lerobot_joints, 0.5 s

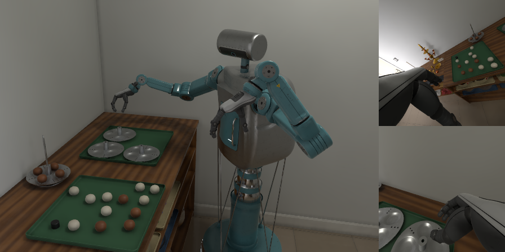R joints 35 54 3 72 61 -63 26, 581 -549 157, 28 42 -86, 83 -56 0, 35, tips 15 22 125, 21 72 126, 4 72 125. L joints 23 81 38 119 91 -107 25, 358 440 402, 0 0 -100, -100 0 0, 96, tips 15 12 123, 21 -106 124, 4 -106 125. Torso joints 280. Base. Camera 835 1364 841, -32 -87 -38, -94 33 2
{"right_j1.pos": 35.4, "right_j2.pos": 53.9, "right_j3.pos": 2.6, "right_j4.pos": 71.9, "right_j5.pos": 60.8, "right_j6.pos": -62.9, "right_j7.pos": 26.0, "right_grip.pos": 36, "right_thumb_x.pos": 15.1, "right_thumb_y.pos": 21.8, "right_thumb_z.pos": 124.5, "right_index_x.pos": 20.9, "right_index_y.pos": 71.7, "right_index_z.pos": 125.9, "right_middle_x.pos": 4.2, "right_middle_y.pos": 71.9, "right_middle_z.pos": 125.1, "left_j1.pos": 23.2, "left_j2.pos": 81.3, "left_j3.pos": 38.1, "left_j4.pos": 119.2, "left_j5.pos": 90.6, "left_j6.pos": -107.4, "left_j7.pos": 24.9, "left_grip.pos": 100, "left_thumb_x.pos": 15.1, "left_thumb_y.pos": 12.0, "left_thumb_z.pos": 123.1, "left_index_x.pos": 21.2, "left_index_y.pos": -105.6, "left_index_z.pos": 124.2, "left_middle_x.pos": 4.1, "left_middle_y.pos": -106.2, "left_middle_z.pos": 125.3, "t1.pos": 280.3, "forward.pos": 0.0, "left.pos": 0.0, "turn_left.pos": 0.0}

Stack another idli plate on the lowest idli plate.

{"right_j1.pos": 29.5, "right_j2.pos": 47.8, "right_j3.pos": 8.6, "right_j4.pos": 63.4, "right_j5.pos": 73.2, "right_j6.pos": -56.1, "right_j7.pos": 9.8, "right_grip.pos": 36, "right_thumb_x.pos": 15.2, "right_thumb_y.pos": 22.1, "right_thumb_z.pos": 123.8, "right_index_x.pos": 20.9, "right_index_y.pos": 71.6, "right_index_z.pos": 125.9, "right_middle_x.pos": 4.2, "right_middle_y.pos": 71.7, "right_middle_z.pos": 125.0, "left_j1.pos": 23.2, "left_j2.pos": 81.3, "left_j3.pos": 38.1, "left_j4.pos": 119.3, "left_j5.pos": 90.5, "left_j6.pos": -107.4, "left_j7.pos": 24.9, "left_grip.pos": 100, "left_thumb_x.pos": 15.1, "left_thumb_y.pos": 12.0, "left_thumb_z.pos": 123.1, "left_index_x.pos": 21.2, "left_index_y.pos": -105.6, "left_index_z.pos": 124.2, "left_middle_x.pos": 4.1, "left_middle_y.pos": -106.2, "left_middle_z.pos": 125.3, "t1.pos": 280.3, "forward.pos": 0.0, "left.pos": 0.0, "turn_left.pos": 0.0}
